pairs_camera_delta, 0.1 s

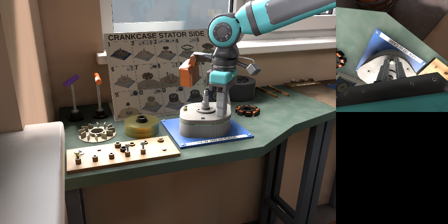R 153 -3 877, 1 93 36, -44 33 -84, 17. Base. Camera 396, -1 -93 -36

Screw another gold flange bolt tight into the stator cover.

position x=+0 y=-1 z=+0 rotation rx=-0.2 ry=-31.2 rz=-12.2 | base forward=+0 left=+0 turn_left=+0.0
